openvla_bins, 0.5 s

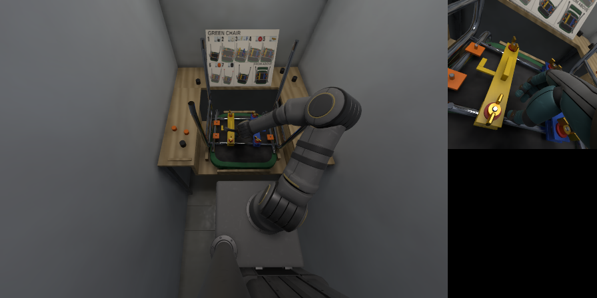R 72 -75 829, -24 49 84, 35 -76 54, 25, tips 13 20 105, 20 58 105, 5 58 105. Base. Head 0 62. Camera 833, 0 -47 -88

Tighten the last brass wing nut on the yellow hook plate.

128 142 119 129 103 57 79 128 128 128 128 128 128 128 128 128 128 128 128 128 128
